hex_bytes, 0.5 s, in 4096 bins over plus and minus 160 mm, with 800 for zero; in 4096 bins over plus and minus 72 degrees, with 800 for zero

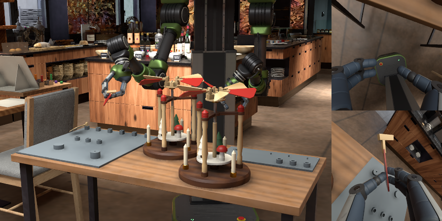R -227 301 1729, -37 66 -65, -82 -57 -10, 0, tips 0 -7 144, 12 7 146, -12 6 146. L 309 430 2022, -9 99 -14, -96 -4 29, 40, tips 0 29 129, 12 -28 131, -12 -28 130. Base. Camera 539, 0 21 98, 100 1 0

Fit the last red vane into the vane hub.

AF767C358AA879DB60FFF800800800800800800800800800800800800800800800AED800800800800800800800800800800800800
